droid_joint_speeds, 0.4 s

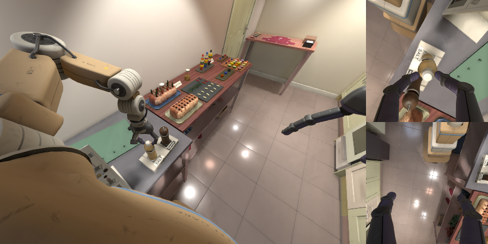R joints 135 15 -108 92 -84 43 72, 375 -165 438, 0 0 -100, 0 100 0, 126, tips 0 -74 146, 0 74 147. L joints 105 58 -122 132 -71 -7 97, 272 344 180, 1 0 -100, -44 90 0, 30, tips 0 24 146, 0 -23 146. Torso joints 671. Base. Head 30 48. Camera 84 41 678, 58 33 -75, 50 -87 0

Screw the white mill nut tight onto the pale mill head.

[0.00, 0.00, 0.00, -0.01, 0.00, 0.00, -0.01, 0.00, 0.000, 0.000, 0.000, 0.000, 0.000, 0.000, -0.03, -0.01, 0.04, -0.01, -0.03, 0.01, 2.08, 0.81, 0.000, -0.010, 0.000, 0.000, 0.011, 0.000, -0.001, 0.000, 0.000, 0.000, 0.00, 0.00]
